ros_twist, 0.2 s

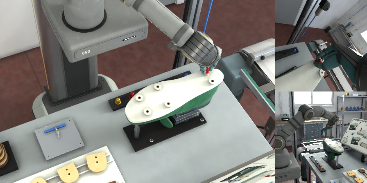R 477 211 206, 0 0 -100, -37 93 0, 7, tips 14 28 104, 20 47 105, 5 49 105. Base. Camera 1105 -370 1223, -51 29 -81, 44 90 5

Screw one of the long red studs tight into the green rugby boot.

twist: {linear: {x: -0.005, y: 0.004, z: 0.003}, angular: {x: 0.00, y: 0.00, z: -2.05}}
gripper: {position: 0.000}
thumb: {thumb_x: 0.000, thumb_y: 0.000, thumb_z: 0.000}
index: {index_x: 0.000, index_y: 0.000, index_z: 0.000}
middle: {middle_x: 0.000, middle_y: 0.000, middle_z: 0.000}
cmd_vel: {linear: {x: 0.000, y: 0.000}, angular: {z: 0.00}}
